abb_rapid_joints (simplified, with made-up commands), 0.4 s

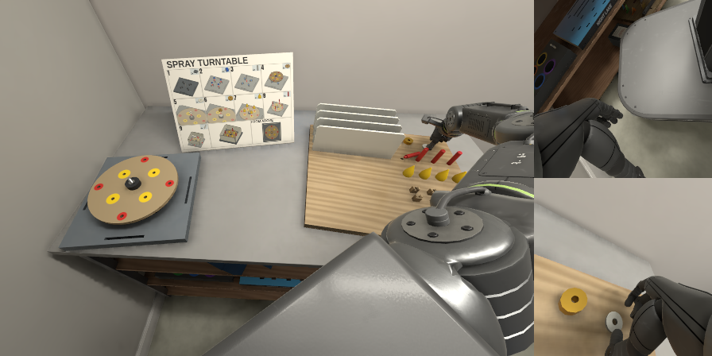R joints 47 90 -87 45 101 -28 31, 281 -830 857, 0 0 -100, 36 -93 0, 22, tips 13 15 90, 14 64 91, 5 37 62, -8 34 55, -18 33 50. L joints 13 35 -106 61 -12 -19 64, 110 257 432, -30 35 -89, -57 68 47, 81, tips 13 10 103, 18 -89 104, 3 -90 105, -11 -90 102, -24 -88 86. Torso joints 712. Base. Head -32 52. Camera 115 -42 1376, 52 -33 -79, -53 -85 0
T_ROB_R: MoveAbsJ [46.6,90.3,-86.7,45.4,100.7,-28.4,31.0], v10, fine, tool0;
T_ROB_R: g_MoveTo 22.4;
T_ROB_R: Set_thumb [13.4,15.1,90.1];
T_ROB_R: Set_index [13.7,63.7,91.2];
T_ROB_R: Set_middle [5.2,36.6,62.2];
T_ROB_R: Set_ring [-8.2,33.9,55.3];
T_ROB_R: Set_little [-18.0,33.0,50.2];
T_ROB_L: MoveAbsJ [12.7,35.2,-105.6,61.3,-12.1,-18.9,64.4], v10, fine, tool0;
T_ROB_L: g_MoveTo 80.6;
T_ROB_L: Set_thumb [12.6,10.3,103.3];
T_ROB_L: Set_index [17.7,-89.0,104.3];
T_ROB_L: Set_middle [3.3,-89.5,105.2];
T_ROB_L: Set_ring [-10.5,-90.1,102.1];
T_ROB_L: Set_little [-23.7,-87.9,85.7];
Set_torso [712.3];
Set_base [0.0,0.0,0.0];
Set_head [-32.2,51.8];

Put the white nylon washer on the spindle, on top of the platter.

T_ROB_R: MoveAbsJ [44.7,88.0,-88.1,42.5,105.2,-26.1,28.5], v50, fine, tool0;
T_ROB_R: g_MoveTo 22.5;
T_ROB_R: Set_thumb [13.3,15.0,90.1];
T_ROB_R: Set_index [13.3,63.6,91.5];
T_ROB_R: Set_middle [5.2,36.6,62.3];
T_ROB_R: Set_ring [-9.0,33.6,55.1];
T_ROB_R: Set_little [-17.6,33.0,50.0];
Set_base [0.1,0.1,0.0];
